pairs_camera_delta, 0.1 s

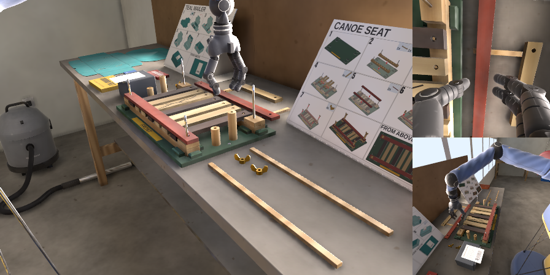R 66 -172 1216, 7 90 43, 86 -28 43, 49, tips 0 -36 177, 15 35 178, -15 36 178. Base. Camera 1244, -8 -90 -43

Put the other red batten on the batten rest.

position x=-16 y=-20 z=-22 rotation rx=-0.9 ry=-9.7 rz=-4.6 grip=-5 thumb thumb_x=+0 thumb_y=+2 thumb_z=+0 index index_x=+0 index_y=-3 index_z=+0 middle middle_x=+0 middle_y=-3 middle_z=+0 | base forward=+0 left=+0 turn_left=+0.0
